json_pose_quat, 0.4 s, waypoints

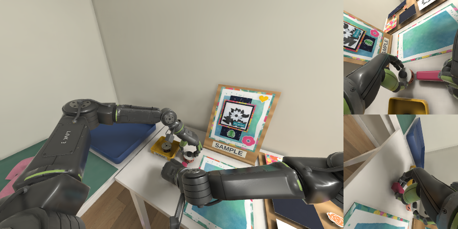R 356 161 21, 49 -3 -87, 6 100 0, 20, tips 15 29 124, 24 64 125, 6 64 125, -10 43 56, -22 42 51. L 482 149 47, 1 1 -100, -38 92 0, 42, tips 15 -18 124, 24 -75 125, 7 -75 125, -10 -40 65, -22 -39 58. Base. Camera 102 45 494, 76 40 -51, 47 -88 0
{"right": {"position": [0.356, 0.161, 0.021], "rotation": [0.253, 0.031, 0.967, -0.008], "gripper": 0.020, "thumb": [0.015, 0.029, 0.124], "index": [0.024, 0.064, 0.125], "middle": [0.006, 0.064, 0.125], "ring": [-0.010, 0.043, 0.056], "little": [-0.022, 0.042, 0.051]}, "left": {"position": [0.482, 0.149, 0.047], "rotation": [0.007, -0.194, 0.981, 0.002], "gripper": 0.042, "thumb": [0.015, -0.018, 0.124], "index": [0.024, -0.075, 0.125], "middle": [0.007, -0.075, 0.125], "ring": [-0.010, -0.040, 0.065], "little": [-0.022, -0.039, 0.058]}, "base": [0.000, 0.000, 0.000]}

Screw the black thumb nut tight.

{"right": {"rotation": [0.253, 0.035, 0.967, -0.008], "gripper": 0.006, "thumb": [0.017, 0.052, 0.116], "index": [0.022, 0.053, 0.122], "middle": [0.005, 0.052, 0.120], "little": [-0.021, 0.040, 0.052]}, "left": {"position": [0.482, 0.148, 0.047], "rotation": [0.005, -0.339, 0.941, -0.005], "index": [0.024, -0.076, 0.125], "ring": [-0.010, -0.040, 0.066], "little": [-0.021, -0.039, 0.060]}}
